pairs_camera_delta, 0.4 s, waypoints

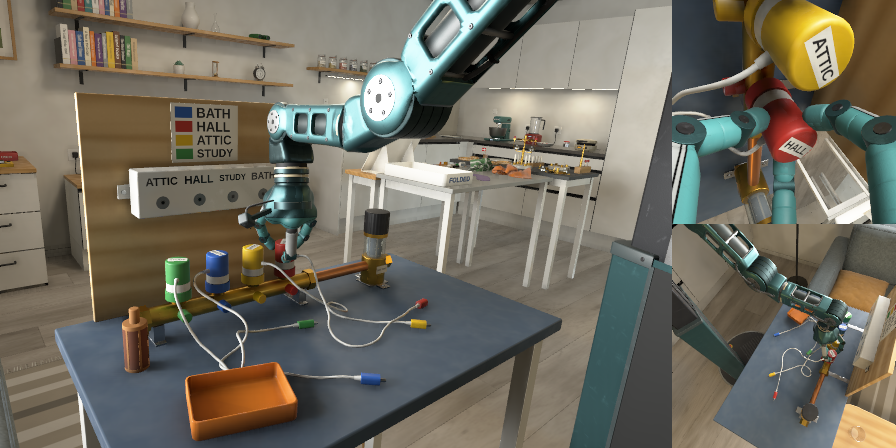R -98 47 871, -16 72 68, -20 -70 69, 32, tips 0 -21 150, 22 12 150, -23 13 150. Base. Camera 395, 6 -97 -25

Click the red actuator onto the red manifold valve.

position x=+0 y=+18 z=+4 rotation rx=-0.7 ry=+0.1 rz=-0.5 grip=-16 thumb thumb_x=+0 thumb_y=+34 thumb_z=-23 index index_x=-43 index_y=-25 index_z=-37 middle middle_x=+44 middle_y=-25 middle_z=-37
